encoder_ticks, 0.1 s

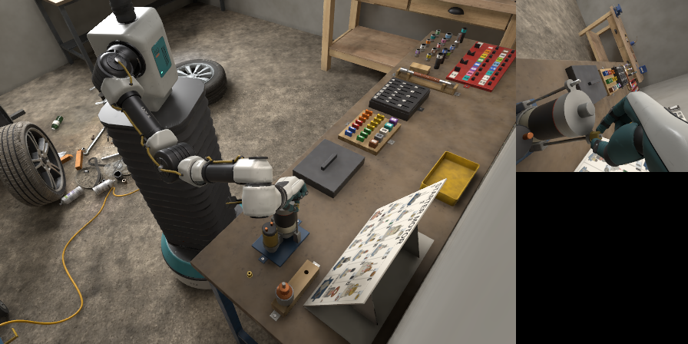R joints 50 31 62 71 -101 -96, 587 -357 200, 37 13 -92, -2 99 13, 1, tips 15 36 124, 16 59 125, 7 45 63, -10 42 56, -22 41 51. Torso joints 441. Base. Camera 705 -924 970, -24 64 -73, 96 26 -10
2619,2402,2755,2860,894,953,1,15,36,124,16,59,125,7,45,63,-10,42,56,-22,41,51,441,0,0,2048

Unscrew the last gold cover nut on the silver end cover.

2696,2390,2611,2855,827,740,0,16,49,120,18,46,120,7,44,64,-10,42,56,-21,41,51,441,0,0,2048
